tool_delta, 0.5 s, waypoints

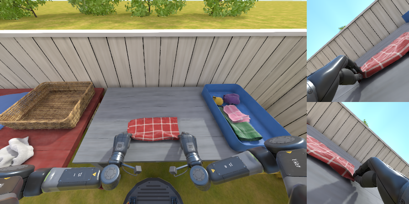R 159 576 273, -3 76 64, -4 -65 76, 0, tips 14 46 123, 22 52 126, 4 47 124, -13 47 122, -28 49 109. L -140 574 275, 3 77 64, -5 64 -77, 0, tips 17 -43 125, 23 -56 127, 3 -48 125, -13 -47 121, -28 -49 110. Base. Head 0 43. Camera 1382, 0 71 70, 100 0 0

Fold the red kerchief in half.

R499497492500500500544t501471500i498524499m499528501r501528501l501527500 L499504491500500500545t498526500i498480498m501472500r500471500l501473500 B500500500
